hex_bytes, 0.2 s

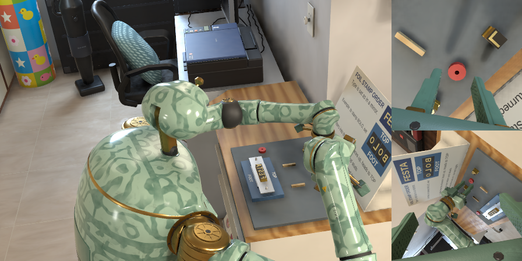R 264 774 987, 30 66 69, -56 71 -44, 110. L 297 1042 1316, -2 100 -1, 84 2 54, 41. Camera 1096, -5 54 84, 100 10 0

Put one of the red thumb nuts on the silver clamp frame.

8018007FF8008008000007FC80A84E8007F27EFA0C
